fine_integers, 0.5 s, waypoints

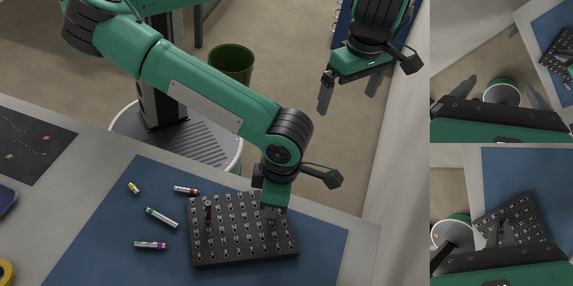R 765 -72 43, 0 0 -100, 79 -62 0, 12. L 680 137 179, 0 0 -100, 0 -100 0, 110. Camera 1105 -371 729, -59 30 -75, 44 90 1
76531,-7181,4276,-28233,-13757,23,1202,67958,13699,17933,-31413,-38,36,11000

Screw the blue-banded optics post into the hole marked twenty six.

76546,-7274,4334,-28265,-13657,42,2696,67963,13657,17914,-31408,-25,21,11000
